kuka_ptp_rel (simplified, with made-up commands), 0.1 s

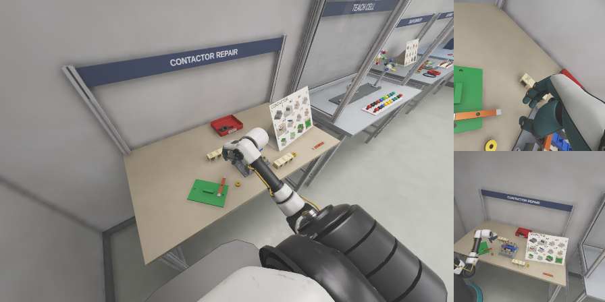R joints 6 29 119 32 -82 5, 456 -308 155, 2 2 -100, 98 19 3, 22, tips 15 28 124, 23 66 126, 6 65 125, -10 40 66, -21 39 60. Torso joints 455. Base. Head -32 46. Camera 59 -47 709, 59 -36 -72, -52 -85 0

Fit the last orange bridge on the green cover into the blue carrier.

PTP_REL {A1 0.39, A2 0.33, A3 -0.27, A4 2.47, A5 -0.33, A6 -3.16}
